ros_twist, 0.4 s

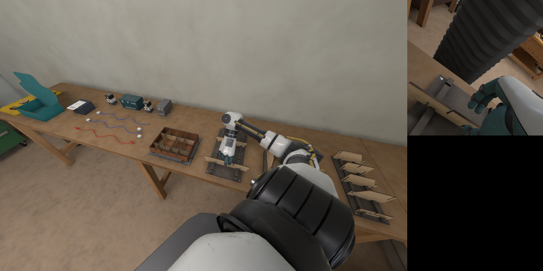R 273 -436 74, 0 0 -100, -51 86 0, 25, tips 15 27 124, 24 67 125, 7 67 125, -10 40 66, -21 39 59. Base. Head -42 46. Camera 50 -59 704, 52 -46 -73, -66 -75 0

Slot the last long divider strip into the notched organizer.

twist: {linear: {x: 0.001, y: 0.003, z: -0.020}, angular: {x: -0.01, y: 0.01, z: 0.00}}
gripper: {position: 0.015}
thumb: {thumb_x: -0.001, thumb_y: 0.011, thumb_z: 0.000}
index: {index_x: 0.000, index_y: -0.011, index_z: 0.000}
middle: {middle_x: 0.000, middle_y: -0.013, middle_z: 0.000}
ring: {ring_x: 0.000, ring_y: 0.000, ring_z: 0.000}
little: {little_x: 0.000, little_y: 0.000, little_z: 0.000}
cmd_vel: {linear: {x: 0.000, y: 0.000}, angular: {z: 0.000}}
head: {pan: 0.00, tilt: 0.00}
